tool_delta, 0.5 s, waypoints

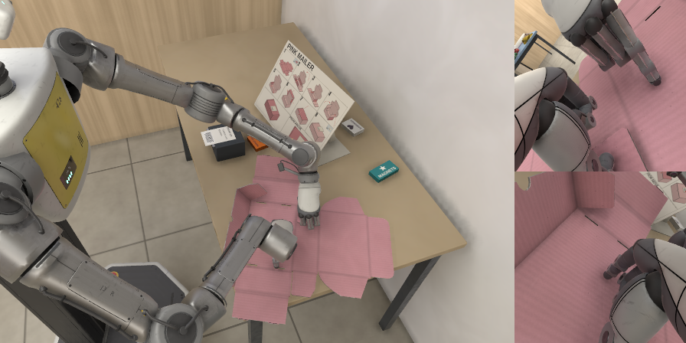R 60 1071 629, 1 100 1, 15 -2 99, 73, tips 9 -10 132, 16 112 134, 7 47 80, -11 43 72. L 161 1066 707, 16 98 -9, 8 8 99, 11, tips 15 -20 122, 22 -45 69, 7 -47 80, -11 -43 72. Base. Camera 1884, 0 75 66, 100 0 0

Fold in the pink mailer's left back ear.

R504496519502502499485t501505501i503486504m500500500r500500500 L493527474497497502499t500500500i500501500m500500500r500500500 B500500500
